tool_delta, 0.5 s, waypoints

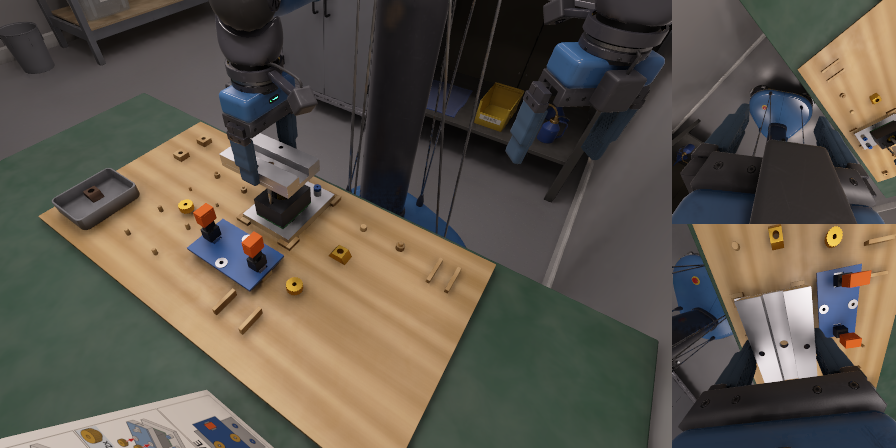R -94 352 443, 1 100 -1, -56 0 -83, 76. L 285 279 384, 0 100 0, -100 0 -10, 94. Base. Camera 481, 1 74 67, 100 -2 0

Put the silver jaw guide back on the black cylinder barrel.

R512492505500499500490 L500500500 B500500500
